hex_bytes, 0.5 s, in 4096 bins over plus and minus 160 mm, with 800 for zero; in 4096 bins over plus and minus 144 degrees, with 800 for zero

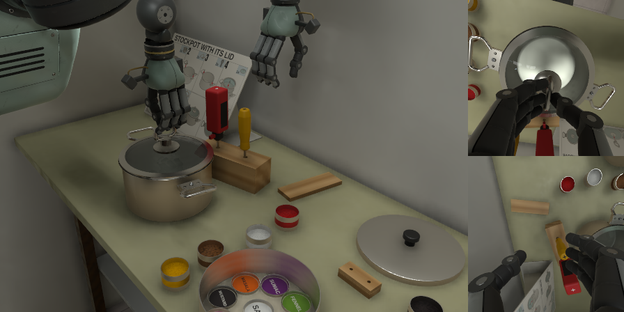R 103 300 935, 0 100 0, -77 0 -63, 58, tips 0 -39 145, 23 37 146, 0 37 146, -23 37 146. L -147 393 882, 0 100 1, -73 -1 68, 4, tips 0 14 146, 23 -6 147, 0 -7 145, -23 -11 146. Base. Camera 588, 0 47 88, 100 0 0

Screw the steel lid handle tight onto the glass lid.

8008008008008008008A08008008008008008008008008008008008008137FC8047FE7FEB92FFF80085181C80080080080078684F800800800800800800
